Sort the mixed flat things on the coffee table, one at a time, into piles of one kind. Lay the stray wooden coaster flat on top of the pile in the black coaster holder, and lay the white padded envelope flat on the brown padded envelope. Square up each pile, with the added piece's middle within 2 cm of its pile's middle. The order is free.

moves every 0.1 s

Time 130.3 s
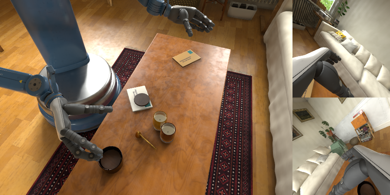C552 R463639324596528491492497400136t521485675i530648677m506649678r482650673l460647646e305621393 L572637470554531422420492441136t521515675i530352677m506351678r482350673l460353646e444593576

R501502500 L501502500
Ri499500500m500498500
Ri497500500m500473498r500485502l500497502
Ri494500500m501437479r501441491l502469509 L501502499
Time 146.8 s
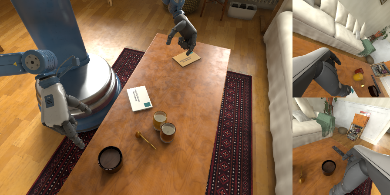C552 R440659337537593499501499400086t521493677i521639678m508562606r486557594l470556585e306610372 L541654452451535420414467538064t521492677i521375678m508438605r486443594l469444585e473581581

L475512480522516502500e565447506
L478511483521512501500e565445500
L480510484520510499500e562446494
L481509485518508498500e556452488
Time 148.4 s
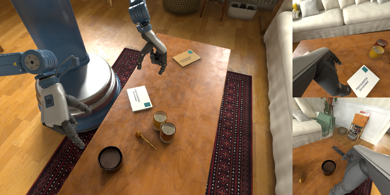C552 R439659337537593499501499400086t521493677i521639678m508562606r486557594l470556585e306610372 L504673430476591465403475501064t521492677i521375678m508438605r486443594l469444585e479596564

R501502499 L464523479498482485500e454536478
L464524479496483486500e437538476
L467523479496486488500e431534475
L471522480496489489500e437527476
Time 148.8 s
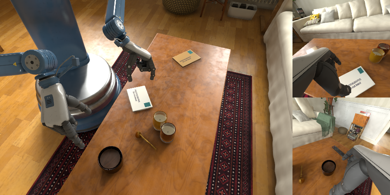C552 R440659337537593500501499400086t521493677i521639678m508562606r486557594l470556585e306610372 L492681422502591458402493480064t521492677i521375678m508438605r486443594l469444585e458610554

L479519483497492491500e448519479
L485516488498494493500e457513484
L492510493e470506490
L497506496500499499500
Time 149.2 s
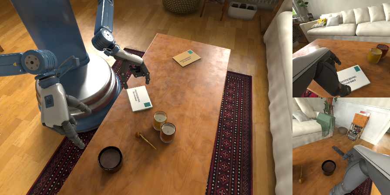C552 R440659337537593500501499400086t521493677i521639678m508562606r486557594l470556585e306610372 L487685417513589457404501473064t521492677i521375678m508438605r486443594l469444585e442617546

hold
L501503500500500500500
hold
hold
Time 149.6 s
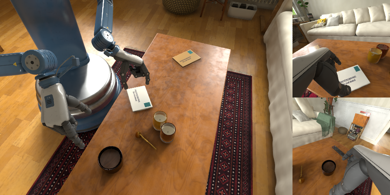C552 R440659337537593500501499400086t521493677i521639678m508562606r486557594l470556585e306610372 L487685417513589457404501473064t521492677i521375678m508438605r486443594l469444585e441617546

hold
hold
L501503500
hold
L501503500
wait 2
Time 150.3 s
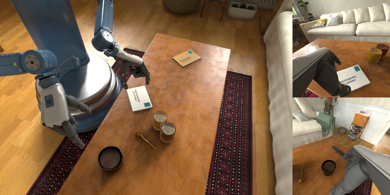C552 R440659337537593500501499400086t521493677i521639678m508562606r486557594l470556585e306610372 L487686417513589457404501473064t521492677i521375678m508438605r486443594l469444585e441617546

L503507494
L504513489
L506520484
L505523483e500508484
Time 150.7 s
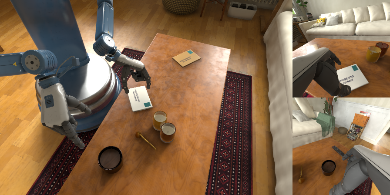C552 R440659337537593500501499400086t521493677i521639678m508562606r486557594l470556585e306610372 L489691413513589457404501473064t521492677i521375678m508438605r486443594l469444585e441619542

L504522486e501507486
L503520491
L502517495
L501514497
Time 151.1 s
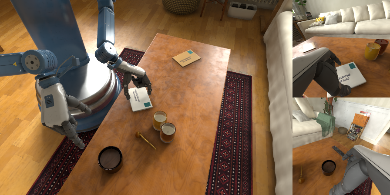C552 R440659337537593500501499400086t521493677i521639678m508562606r486557594l470556585e306610372 L490698409513589457404501473064t521492677i521375678m508438605r486443594l469444585e442621536

L500510499
L500507500
L501504500
Lt500497500i500503500m500500499r500500499l501500499
Lt500491500i501508500m500500496r500500496l501500497
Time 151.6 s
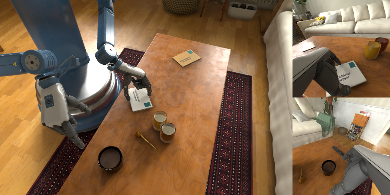C552 R440659337537593500501499400086t521493677i521639678m508562606r486557594l470556585e306610372 L490700409513589456404501473064t521492677i521375678m508438605r486443594l470444585e442622536

Lt500486500i501513500m500500495l501499496
Lt500489500i501510500m501500495r500500496l501499496
L501504500t500486499i501513499m501500495r500500496l501499496
Lt500485499i501515499m500500496r500500496
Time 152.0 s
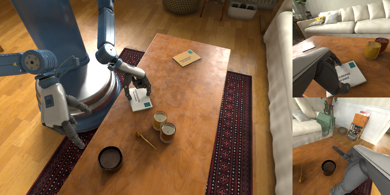C552 R440659337537593500501499400086t521493677i521639678m508562606r486557594l470556585e306610372 L490700409513589456404501473053t523484677i522382678m509438599r486443589l470443579e442622536

Lm500500496r500499496l500499497
Lm500500496r500499496l500499497
L500503499m500500496r500499496l500499497
L500501499m500500496r500499496l500499497
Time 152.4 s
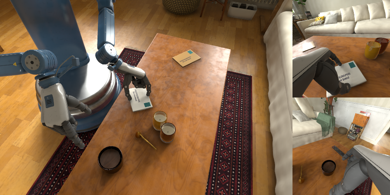C552 R440659337537593500501499400086t521493677i521639678m508562606r486557594l470556585e306610372 L490700409513589456404501473053t523484677i522382678m509438593r486442584l470442575e442622536

L500498499
L501494500m500499497r499498498l500499498
L501490500
L501488500e500497505
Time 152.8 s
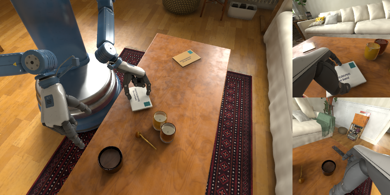C552 R440659337537593500501499400086t521493677i521639678m508562606r486557594l470556585e306610372 L490697409513589457404501473054t522484677i522382678m509437589r486440580l469441573e442621536

L501488500m500499500r500498499
L501489500
L501493500
hold
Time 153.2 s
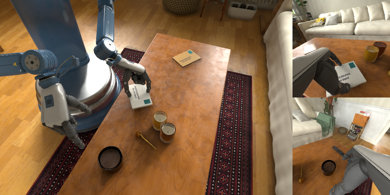C552 R440659337537593500501499400086t521493677i521639678m508562606r486557594l470556585e306610372 L490692409513589457404501473054t522484677i522382678m509436589r486439580l469441572e442621537

hold
hold
L506499506500498500500
L511497513500495500500
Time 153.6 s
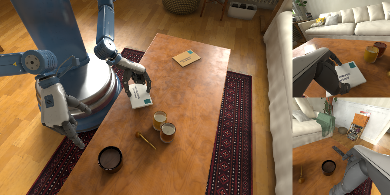C552 R440659337537593500501499400086t521493677i521639678m508562606r486557594l470556585e306610372 L491691410514589457404501472054t522484677i522382678m509436589r486439580l469441572e442621537

L517494520500491500500e493496509
L520494523500487500500e501497507
L525493527500482500500e505498504
L527494530500478500500e493501498
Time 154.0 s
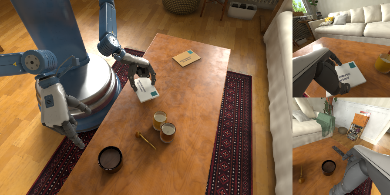C552 R440659337537593500501499400086t521493677i521639678m508562606r486557594l470556585e306610372 L498688419521589459410501456054t522484677i522382678m509436589r486439580l469441572e443619540

L527494531501476500500e474504491
L526496530501476500500
L525497529501475500500
L525498528501475500500
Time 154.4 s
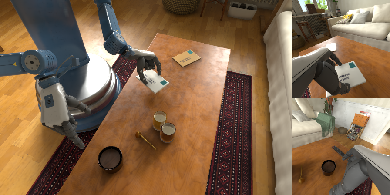C552 R439659337537593500501499400086t521493677i521639678m508562606r486557594l470556585e306610372 L509686432532589467429500430054t522484677i522382678m509436589r486439580l469441572e434621536

L525499526501475500500e484508477
L525500526502476499500e489508476
L525500525502476499500e491508474
L524500525501475500500e493508473
